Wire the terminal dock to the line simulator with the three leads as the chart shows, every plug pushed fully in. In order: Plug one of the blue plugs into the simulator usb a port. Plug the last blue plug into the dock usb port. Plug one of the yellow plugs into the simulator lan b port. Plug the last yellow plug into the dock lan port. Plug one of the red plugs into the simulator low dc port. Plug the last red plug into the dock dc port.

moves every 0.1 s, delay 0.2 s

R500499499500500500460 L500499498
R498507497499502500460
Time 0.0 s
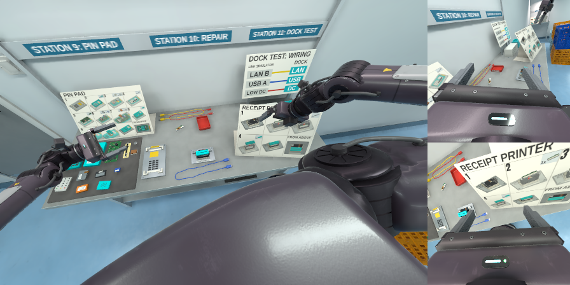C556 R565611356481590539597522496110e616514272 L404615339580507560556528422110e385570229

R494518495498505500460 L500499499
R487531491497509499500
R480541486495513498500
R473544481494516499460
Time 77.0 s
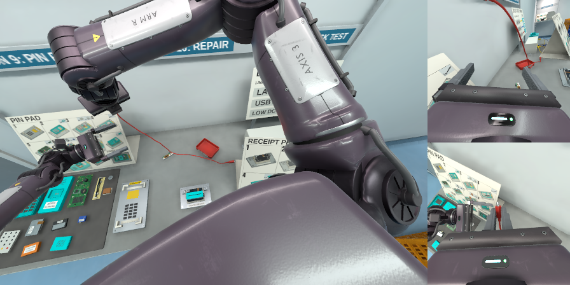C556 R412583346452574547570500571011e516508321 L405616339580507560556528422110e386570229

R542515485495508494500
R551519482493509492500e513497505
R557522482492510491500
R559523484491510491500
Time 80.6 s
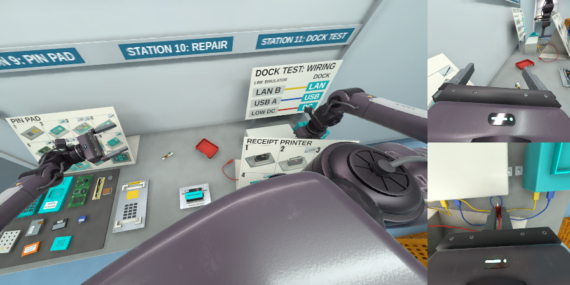C556 R606645351498600509598500518011e622546279 L404616339580507560556528422110e385571230

hold
hold
R499498498
R497498498
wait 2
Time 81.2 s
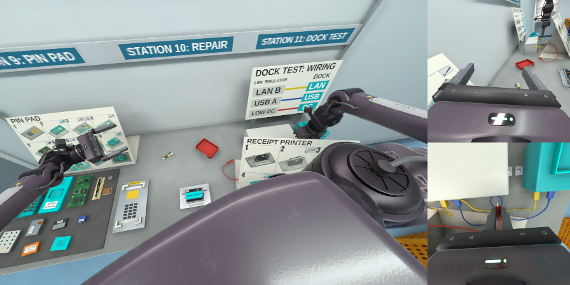C556 R605645350498600508598500518011e622546278 L404616339580507560556528422110e385571230

hold
R500510499
R500521499500499500500
R500525501e496504514
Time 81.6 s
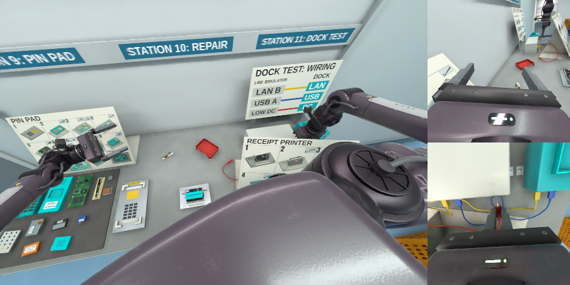C556 R605646351498600509598500518011e622546279 L404616339580507560556528422110e385571230

R499525501501499500500e497505515
R499519501501499500500e497503514
R499512501e497502512
R499505502e498502510
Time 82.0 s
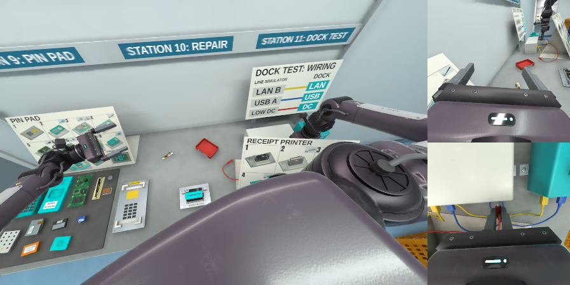C556 R605657351498600508598500519011e620547285 L404616339580507560556528422110e385571229

R499501503e498501508
R499499503e498501506
R498499504e498501507
R498499506e497501509
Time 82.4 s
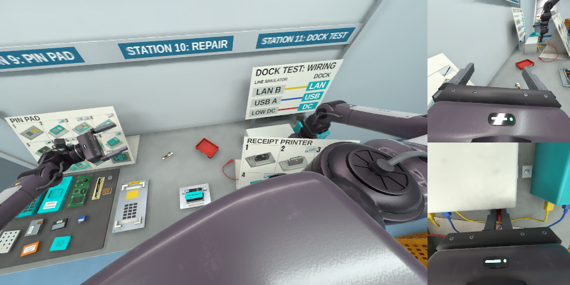C556 R605659353498600509598500520011e620547287 L404616339580507560556528422110e385571229

R498499510e497502512
R497499513
R497500515
R497500515
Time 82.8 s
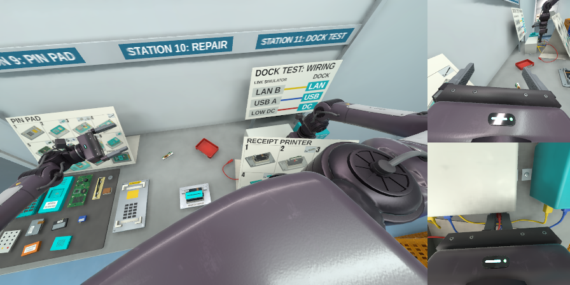C556 R604659355498600507598500520011e619547291 L404615340580507560556529422110e385571230

R498500510
R499500504
R500500499
R500500497
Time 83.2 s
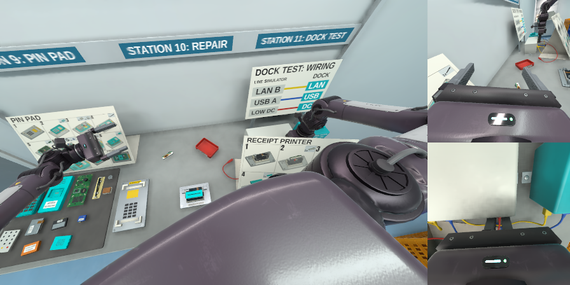C556 R604659357499600507598500519011e619547293 L404615340580507560556529422110e385571231

hold
hold
R500499498
R500499498500500500500
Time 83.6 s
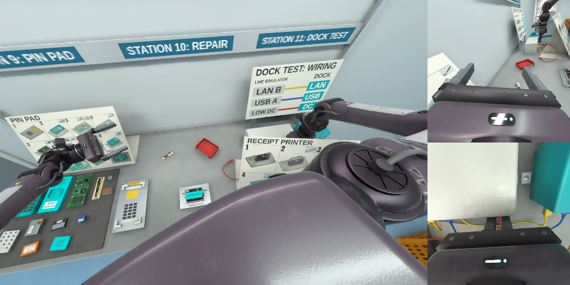C556 R604659355499600509598500519011e619547289 L404615340580507560556528422110e385571229

hold
hold
R500499498500500500516
hold
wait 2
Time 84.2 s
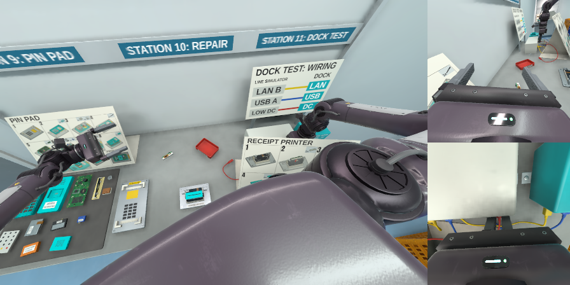C556 R604659355498600509598500519011e619547289 L404615339580507560556528422110e385570229

hold
hold
hold
hold
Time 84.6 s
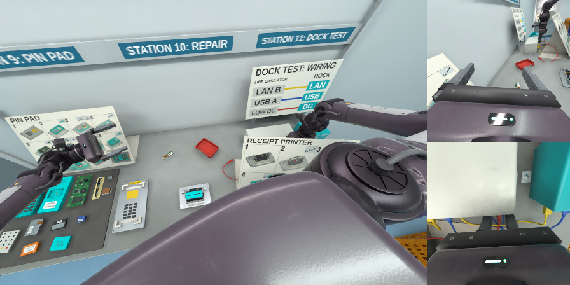C556 R604659355498600509598500519027e619547289 L404615339580507560556528422110e385570229

hold
hold
hold
R499498500
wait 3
R500488494500499500500
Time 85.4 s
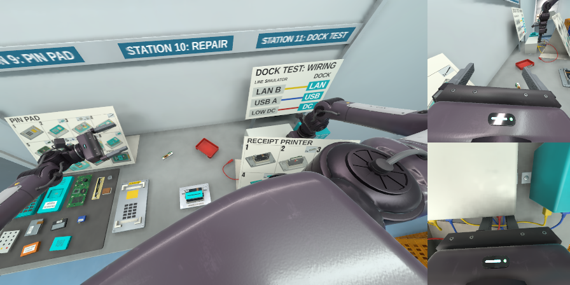C556 R604659355498600509598500519027e619547289 L404615339580507560556528422110e385571229

R498476489
R488466486501496500500
R475461488503492501500
R460467497505490502500e502502490
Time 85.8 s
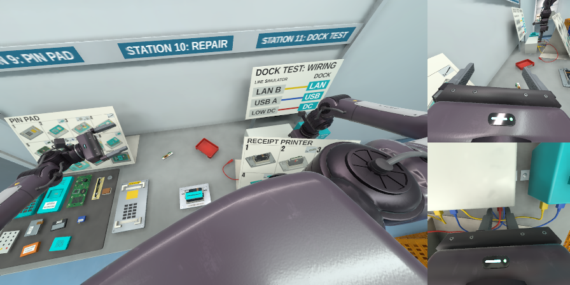C556 R602650352498600509597500522027e621545282 L404615339580507560556528422110e385571229

R448477508505488502500e499505507
R442485515505488502500e495505523
R441490516504489502540
R441493514504489502540
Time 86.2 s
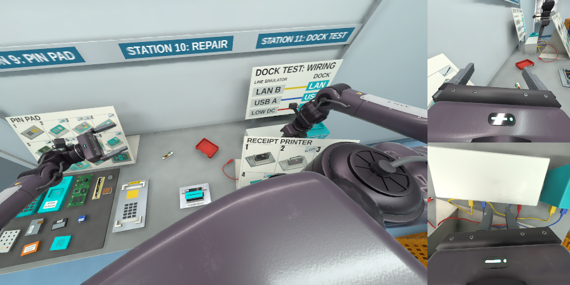C556 R581639355493598516592500539027e621546283 L404615340580507560556528422110e385571230

R440495512504489502540
R440498511505489503540
R439500509505489503540
R440503506504490503540
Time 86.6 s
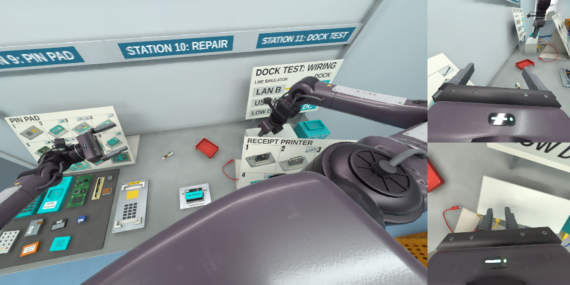C556 R555637360487597521584500554038e616547298 L405615339580507560556528422110e385570229

R439506504504490504540
R440510500504490504531
R441513496504490504500
R443517492504490504500e468506533
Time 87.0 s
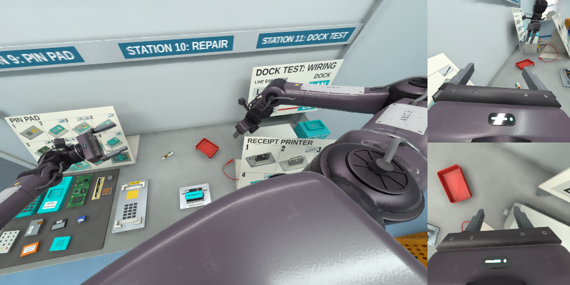C556 R528640362479595524575500566067e605548314 L405615339580507560556528422110e385570229

R445521488505491504500e465506531
R453522486504492503500e467511525
R461523484503493503500e470514519
R473519486502495503500e478510513
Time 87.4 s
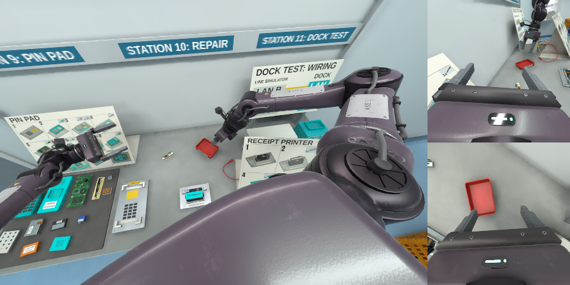C556 R502651357470592525564500577098e592552327 L405615339580507560556528422110e385570229

R484513490502497502500
R493506494501498501500
R499502497
hold
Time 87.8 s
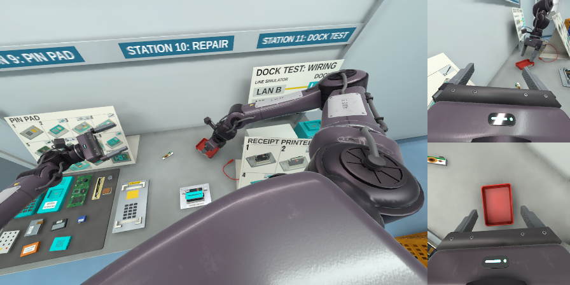C556 R495656353467591526561500580098e585555330 L405615339580507560556528422110e385570229

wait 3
R501500500
hold
R501499499
hold
hold
